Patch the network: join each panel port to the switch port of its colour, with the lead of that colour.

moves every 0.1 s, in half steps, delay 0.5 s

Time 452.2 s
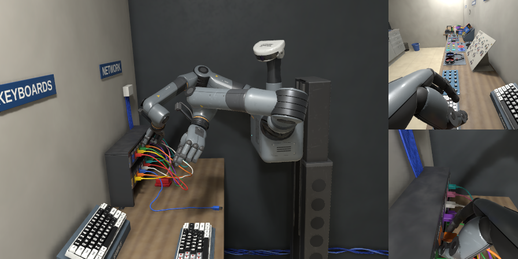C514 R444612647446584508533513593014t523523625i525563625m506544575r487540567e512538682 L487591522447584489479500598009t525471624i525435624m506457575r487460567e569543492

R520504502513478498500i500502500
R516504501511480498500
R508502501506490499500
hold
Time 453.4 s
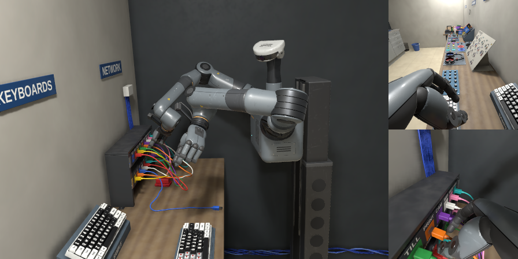C514 R450614648446584505509500600011t525525625i525563624m506544575r487540567e515534684 L487591522447584489480500598009t525471624i525435624m506457575r487460567e569543492

Rt502518495i499486494
Rt502521493i499483492
Rt503524491
Rt503525489
hold
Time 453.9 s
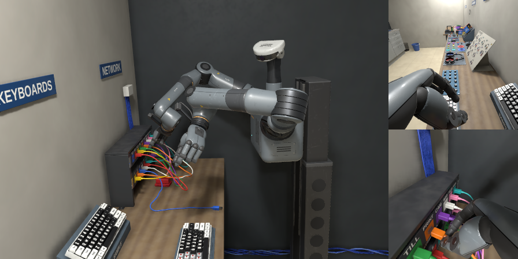C514 R450614648446584505509500600000t525535625i524554624m506544575r487540567e515534684 L487591522447584489480500598009t525471624i525435624m506457575r487460567e569543492

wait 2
R494500501
R487500502
R483500503
R477500504
R475502504t501504499i500495498
R473502505t501507497i499493496
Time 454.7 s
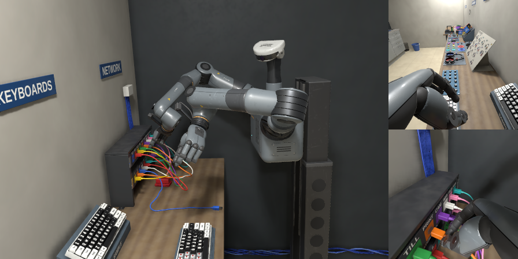C514 R450614648446584505509500600000t525536625i524554624m506544575r487540567e515534684 L487591522447584489480500598009t525471624i525435624m506457575r487460567e569543492

R471502505t502510497i499492496
R467502502t504514495i499490495
R465504502t506518494i499487493
R461506503t509520493i499484493
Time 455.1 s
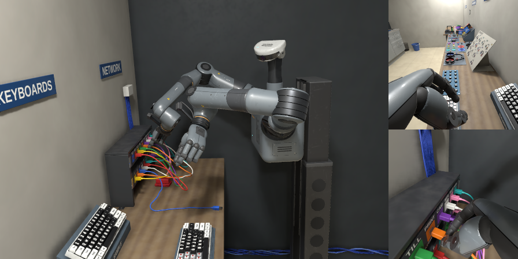C514 R449613648446584505509500600000t525536624i524554624m506544575r487540567e514535684 L488591522447584489480500598009t525471624i525435624m506457575r487460567e569543492

hold
R465506504
R481506503e503492496
R498506500
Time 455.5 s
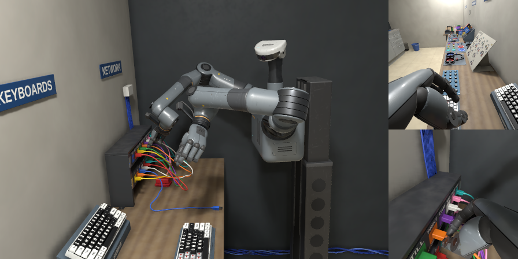C514 R447613648446584506510500600000t522536624i524554623m506544575r487540567e514536684 L489591522446584489480500598009t525471624i525435624m506457575r487460567e569543492

R500506498
hold
hold
hold
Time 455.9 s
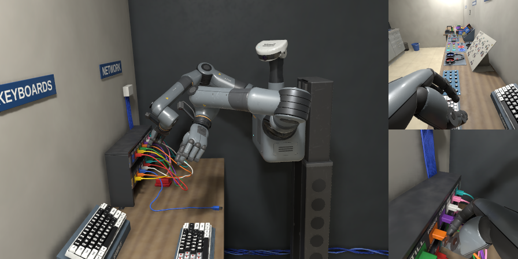C514 R447613648447584506510500600000t523536624i524554623m506544575r487540567e514536683 L489590522446584489480500598009t525471624i525435624m506457575r487460567e569543492

Rt501491500i501508500
R496502501t501483499
R496502501t502485498i501508500
Rt500487498i501508499
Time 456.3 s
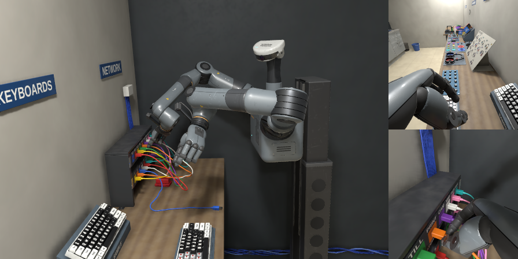C514 R448613648446584505509500600000t525537624i524555624m506544575r487540567e514534684 L488591522447584489479500598009t525471624i525435624m506457575r487460567e569543491

Rt499500500i500504500
Rt499505501i500501501
Rt499507502
Rt500505501i500498501
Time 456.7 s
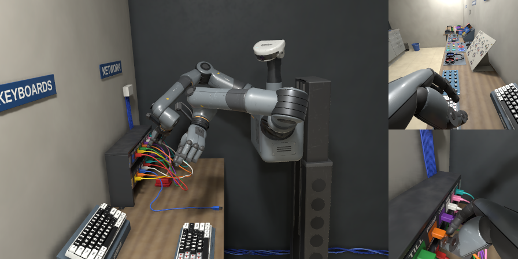C514 R448613648446584505509500600005t526531624i525559623m506544575r487540567e514534683 L488591522447584489479500598009t525471624i525435624m506457575r487460567e569543492

R500500498
R500500498
hold
hold
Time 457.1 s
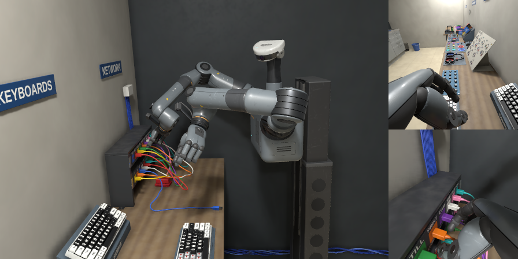C514 R448614648446584505509500600016t526523623i525566623m506544575r487540567e514534684 L488591522447584489479500598009t525471624i525435624m506457575r487460567e569543492

R516486501 L502510513508496501500
R532466502 L503520527518490503500
R545438508 L509530540533480508500
R547414519 L514538549547468510500
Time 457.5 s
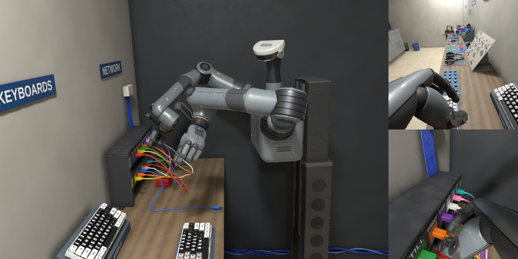C514 R448614648446584505509500600010t526528624i525564624m506544575r487540567e514534683 L487591522447584489480500598009t525471624i525435624m506457575r487460567e569543492

R539400529 L517542554550460507500
R528396538 L519542554548456503500
R515398543 L521544555545452500500
R504398547 L523544555541450495500
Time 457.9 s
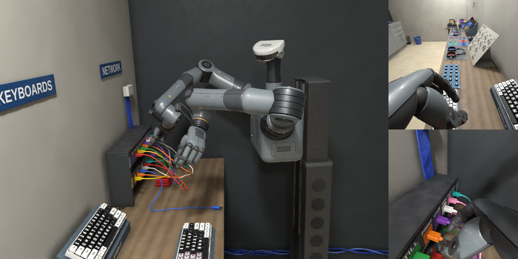C514 R451610648446584505509500600010t526528624i525564624m506544575r487540567e516532685 L488593525446584492476494597009t525471624i525435624m506457575r487460567e568542492

R495400550500500500500e551482535 L525542555538448491500
R490402553e548484529 L525540553535446488500e469490513
R486400556 L525538551529442485500e467488516
R484406556 L526536549526442482500
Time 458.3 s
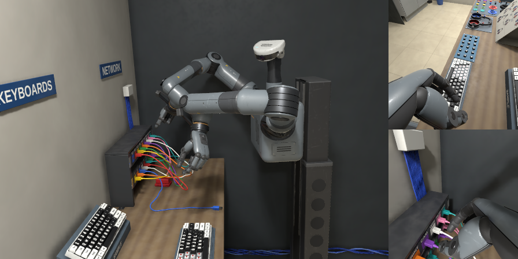C514 R460587655445584505509500600010t526528624i525564624m506544575r487540567e527523695 L491603538442581505448458575009t525471624i525435624m506457575r487460567e564541493

R484426546 L526536549522442480500
R486448534 L526534547518442477500
R491474519 L526534547514440476500
L524534545511440474500
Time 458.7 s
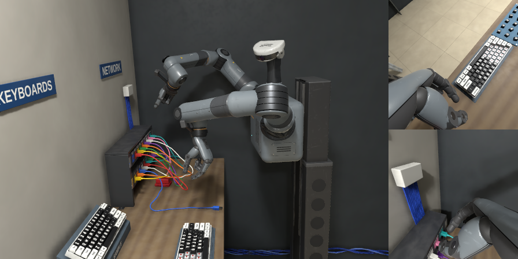C514 R458566666446584505509500600010t526528624i525564624m506544575r487540567e538519703 L497612549445584504422448535009t525471624i525435624m506457575r487460567e558539495

L522532545509442473500e464504518
R500500498 L523530543505442470500e464504518
L523530543501442470500
L521532540499442469500
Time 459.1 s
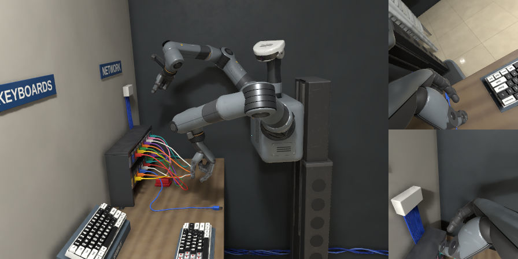C514 R455551675446584505509500600010t526528624i525564624m506544575r487540567e543519707 L503620560459591494409459490009t525471624i525435624m506457575r487460567e549539499

L519532540498444467500
L518534538496444467500
L516536537492446466500
L514538535490448464500
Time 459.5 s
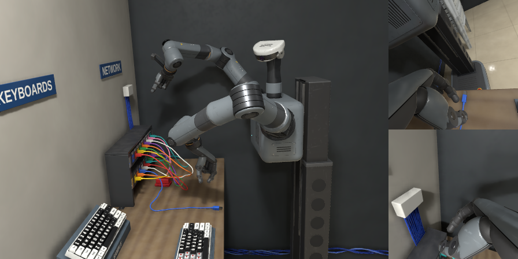C514 R455551675446584505509500600010t526528624i525564624m506544575r487540567e543519707 L509627569484598485416479449009t525471624i525435624m506457575r487460567e541540503

L512542533488448463500e470542511
L512548526486454465500e469546513
L509556516486472475500
L507558505491490484500
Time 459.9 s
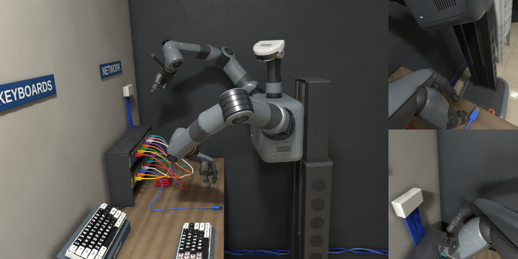C514 R455551675446584505509500600010t526528624i525564624m506544575r487540567e543518707 L514634577516597482442494419009t525471624i525435624m506457575r487460567e533544506

L506538501495500493500
hold
L500500500
hold
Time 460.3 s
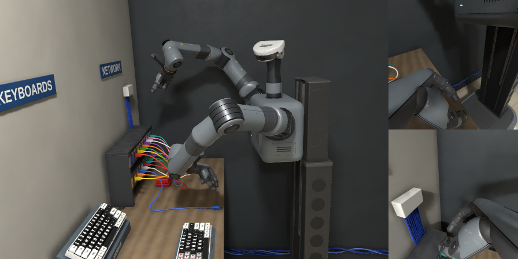C514 R455551675446584505509500600010t526528624i525564624m506544575r487540567e543519707 L517643584547587483472497404009t525471624i525435624m506457575r487460567e526552510

L498500498
L495506483500498500500
L490516468500496500500
L487524461500494500500e514518478
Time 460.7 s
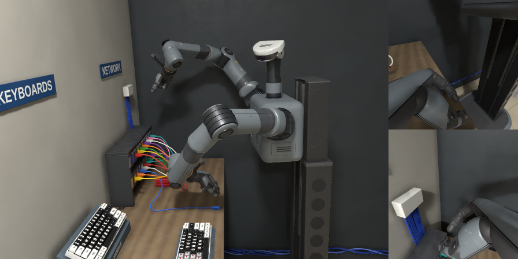C514 R455551675446584505509500600010t526528624i525564624m506544575r487540567e543519707 L518650584552583481473494404009t525471624i525435624m506457575r487460567e521557513

L486528463500494500500e514528476
L492532474
L496534489
L498530500
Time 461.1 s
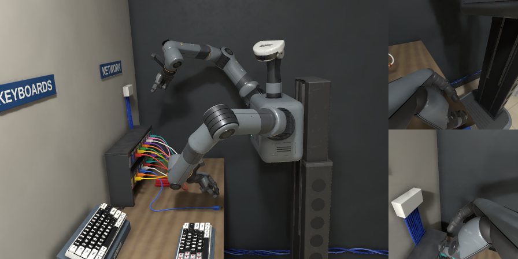C514 R455551675446584505509500600010t526528624i525564624m506544575r487540567e543519707 L518650582552584481474494404009t525471624i525435624m506457575r487460567e522557512

L500522502
hold
Li500500501
hold
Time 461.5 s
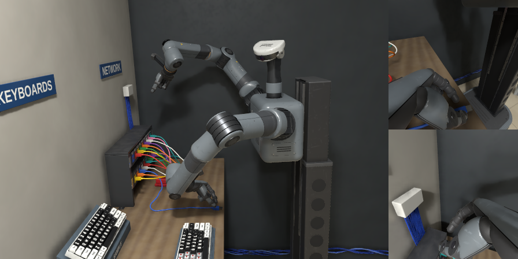C514 R455551675446584505509500600010t526528624i525564624m506544575r487540567e543518707 L516657575552584483477495403009t525471624i525435624m506457575r487460567e524562508

Li500502501
Li500501501
hold
L503502496i500499501
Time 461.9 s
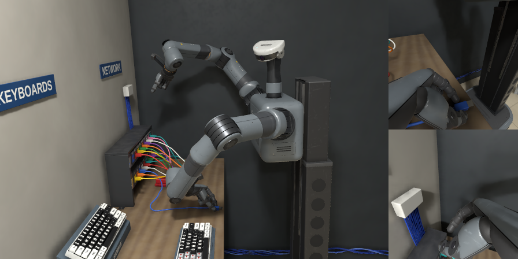C514 R455551675446584505509500600010t526528624i525564624m506544575r487540567e543518707 L515660576552584483477495403009t525471624i525436624m506457575r487460567e523565509

Li500498500
L502502498i500497499
Li501495499
Li501496499
Li500497499
L500500500i500500501
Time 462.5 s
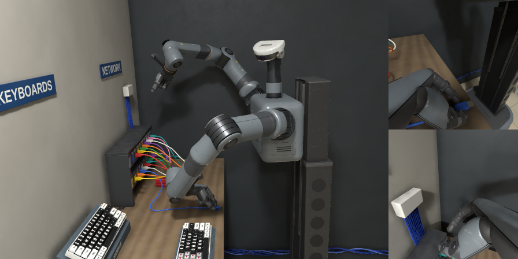C514 R455551675446584505509500600010t526528624i525564624m506544575r487540567e543518707 L515660576552584483477495403008t525471624i525437626m506457575r487460567e523565509

Lt499493501i499506501
Li499509500
Lt500494500i499511498
Li499513496
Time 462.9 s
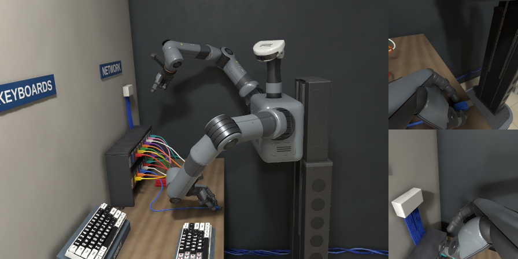C514 R455551675446584505509500600010t526528624i525564624m506544575r487540567e543518707 L515660575552584483477495403010t525471624i525433624m506457575r487460567e523565509

Lt501494498i499515495
Lt501491497i499516494
Lt501486496i499517493
Lt501481494i499517492
